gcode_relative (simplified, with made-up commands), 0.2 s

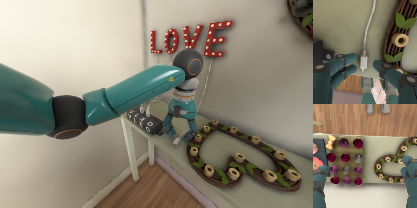R 396 -191 242, 0 0 -100, 0 100 0, 126, tips 0 -75 146, 12 74 147, -12 74 147. L 437 165 36, 0 -1 -100, 6 -100 1, 28, tips 0 23 145, 12 -22 147, -12 -22 146. Base. Head 39 29. Camera 179 57 310, 68 55 -48, 63 -78 0

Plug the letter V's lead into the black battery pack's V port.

T2 G91 G1 X1.9 Y0.9 Z-9.4 A0.0 B0.0 C0.0 S18.5
T2 M100 (thumb) 0.0 -1.2 -0.1
T2 M100 (index) 0.0 0.3 -0.1
T2 M100 (middle) 0.0 0.3 0.9
